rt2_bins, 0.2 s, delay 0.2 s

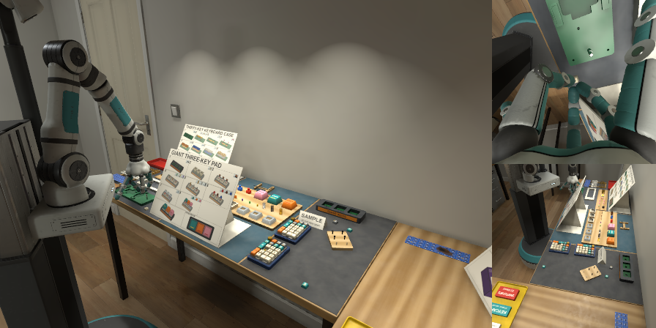R 256 284 79, -1 1 -100, 80 -60 -1, 6, tips 0 -12 141, 108 -35 134, 7 9 142, -7 9 142, -109 -35 133. Base. Camera 387 -1035 644, 25 91 -34, 96 -28 -2

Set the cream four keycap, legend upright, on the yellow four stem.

0 131 118 120 128 128 128 211 128 128 128 129 128 128 128 128 128 128 128 128 128 128 128 128 128 128
